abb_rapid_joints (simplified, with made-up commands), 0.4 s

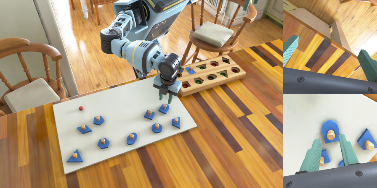R joints 137 62 -107 77 -80 93 -91, 545 -479 80, -1 1 -100, 96 28 0, 33. L joints 151 49 -96 93 113 -108 47, 487 291 246, 0 0 -100, 0 100 0, 110. Torso joints 395. Base. Camera 951 -1018 853, -49 46 -74, 69 73 0
T_ROB_R: MoveAbsJ [137.4,61.5,-106.9,77.5,-80.5,92.7,-91.4], v10, fine, tool0;
T_ROB_R: g_MoveTo 33.1;
T_ROB_L: MoveAbsJ [151.2,48.8,-95.5,93.0,113.3,-108.1,46.8], v10, fine, tool0;
T_ROB_L: g_MoveTo 110.0;
Set_torso [394.9];
Set_base [0.0,0.0,0.0];

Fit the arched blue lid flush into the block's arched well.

T_ROB_R: MoveAbsJ [136.4,61.6,-107.1,77.2,-81.2,91.4,-91.0], v30, fine, tool0;
